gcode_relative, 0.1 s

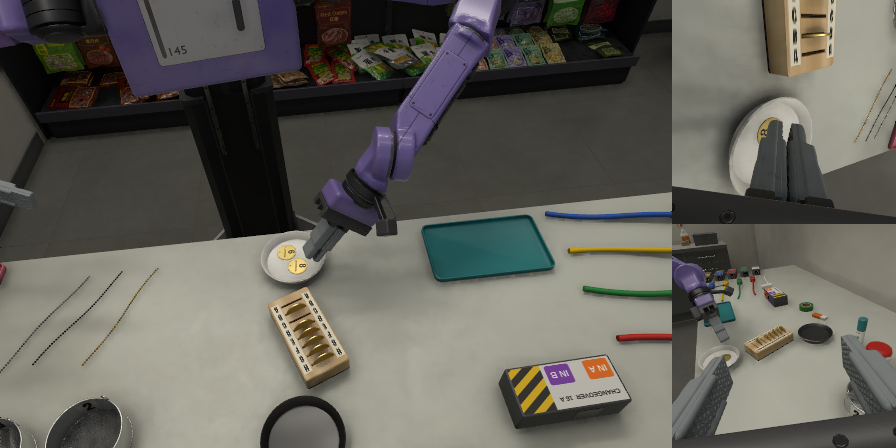R 498 -299 249, 46 87 -18, 89 -45 12, 94. L 497 102 57, 14 -67 -73, -6 -74 67, 6. Camera 1004 46 692, -65 12 -75, 24 97 -5

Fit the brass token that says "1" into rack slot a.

T2 G91 G1 X9.4 Y-2.8 Z3.6 A1.7 B-3.6 C-5.1 S7.9
